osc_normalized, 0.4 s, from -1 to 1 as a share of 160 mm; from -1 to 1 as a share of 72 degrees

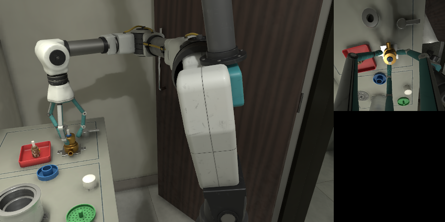R 523 -246 55, 0 0 -100, -96 28 0, 48, tips 0 -30 199, 27 16 200, -26 15 199. Base. Camera 88 512 548, 10 -89 -44, -99 -12 0

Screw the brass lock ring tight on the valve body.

[-0.002, 0.008, 0.000, 0.000, 0.001, 0.628, 0.46, 0.000, 0.000, 0.000, 0.000, 0.000, 0.000, 0.000, 0.000, 0.000, 0.000, 0.000, 0.000]
